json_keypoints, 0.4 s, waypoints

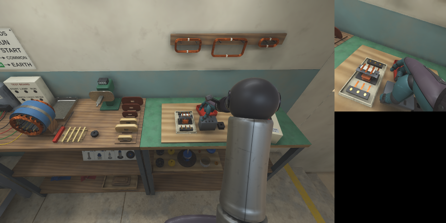R 658 -6 117, 0 40 -92, 100 4 2, 47, tips 15 4 125, 15 90 126, 6 43 74, -10 40 66, -21 39 59. Camera 25 158 730, 72 4 -69, 6 -100 0
{"arm": {"points": [658.5, -53.9, 227.2, 625.0, -7.6, 116.5, 692.0, -4.8, 117.7], "thumb": [15.0, 4.4, 124.6], "index": [15.2, 89.7, 125.5], "middle": [6.3, 43.1, 73.9], "ring": [-9.8, 39.9, 65.8], "little": [-21.5, 38.7, 59.4]}}

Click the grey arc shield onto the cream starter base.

{"arm": {"points": [646.4, -105.9, 229.2, 608.9, -55.9, 121.3, 676.8, -51.3, 121.3], "thumb": [15.1, 3.4, 124.5], "index": [15.3, 90.3, 125.5], "middle": [6.3, 43.1, 74.0], "ring": [-9.8, 39.9, 65.9], "little": [-21.3, 38.8, 59.4]}}
